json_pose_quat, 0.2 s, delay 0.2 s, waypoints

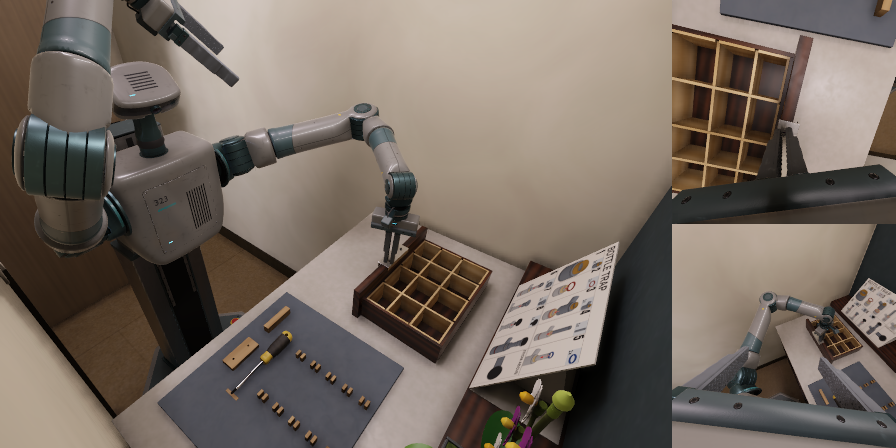R 276 90 677, 18 67 -72, 84 -48 -24, 128. L 603 343 122, 0 0 -100, -96 -29 0, 8. Base. Camera 914 -410 849, -45 66 -60, 81 58 3
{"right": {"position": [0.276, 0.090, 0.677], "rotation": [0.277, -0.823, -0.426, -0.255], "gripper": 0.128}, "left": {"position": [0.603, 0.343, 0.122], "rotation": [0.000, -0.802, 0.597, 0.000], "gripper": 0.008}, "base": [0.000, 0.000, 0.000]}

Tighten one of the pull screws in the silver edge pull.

{"right": {"rotation": [0.279, -0.822, -0.426, -0.254]}, "left": {"position": [0.603, 0.343, 0.121], "rotation": [-0.001, -0.410, 0.912, 0.000], "gripper": 0.000}, "base": [-0.001, 0.000, 0.000]}
